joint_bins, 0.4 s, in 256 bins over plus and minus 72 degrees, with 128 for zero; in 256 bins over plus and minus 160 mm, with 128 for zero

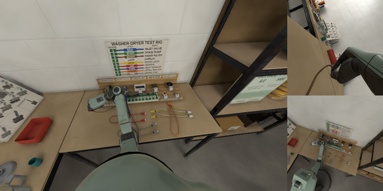R joints 0 31 86 72 -100 -97, 644 227 909, 32 57 -76, -44 80 42, 0, tips 20 45 147, 21 70 149, 8 54 76, -13 52 68. Torso joints 535. Base. Head -17 46. Camera 107 -24 1516, 67 -20 -72, -29 -96 0

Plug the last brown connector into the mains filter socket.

136 111 153 126 146 180 0 128 128 128 128 128 128 128 128 128 128 128 128 128 128 128 128 128 128
